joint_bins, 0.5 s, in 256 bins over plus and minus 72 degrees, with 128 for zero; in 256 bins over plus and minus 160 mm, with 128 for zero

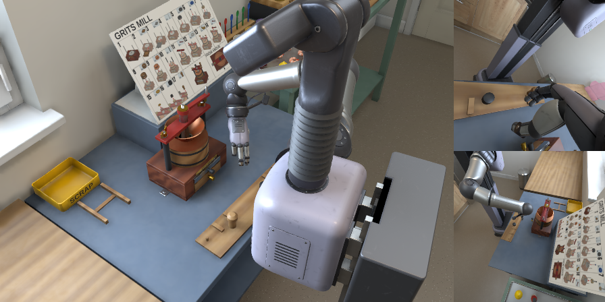R joints 119 88 38 96 -59 -84 -117, 316 -359 890, -3 -4 -100, -45 89 -2, 43, tips 13 12 105, 20 67 105, 5 68 106, -8 34 56. Torso joints 815. Base. Camera -55 506 1795, 32 -65 -69, -90 -44 -1

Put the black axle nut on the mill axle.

118 126 117 130 118 137 99 140 128 128 128 128 128 128 128 128 128 128 128 128 128 128 128 128
